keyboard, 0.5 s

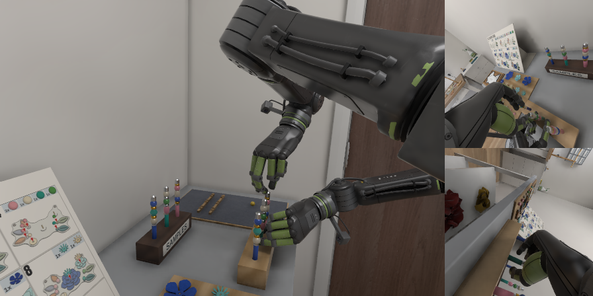R 104 335 585, -89 37 27, -29 0 -96, 16, tips 15 25 124, 15 69 125, 7 43 74, -10 41 66, -22 39 60. L 107 211 585, 0 100 -1, 75 1 67, 20, tips 15 -29 124, 24 -64 126, 6 -64 125, -10 -40 66, -22 -39 60. Base. Camera 404, 1 21 98, 100 -3 0

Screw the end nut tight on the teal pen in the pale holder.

R> x7 thumb -1 6 0 index 0 -5 0 L> q1
